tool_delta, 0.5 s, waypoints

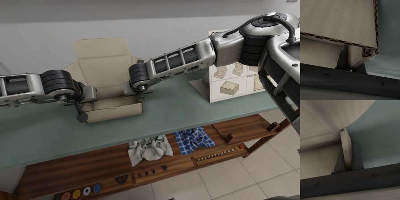R -58 340 421, -14 80 58, 97 0 24, 9. L -260 334 362, -14 81 57, -97 0 -24, 9. Base. Camera 366, 0 67 75, 100 0 0

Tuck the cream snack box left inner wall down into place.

R499499501501501499497 L516500524500501500511 B500500500
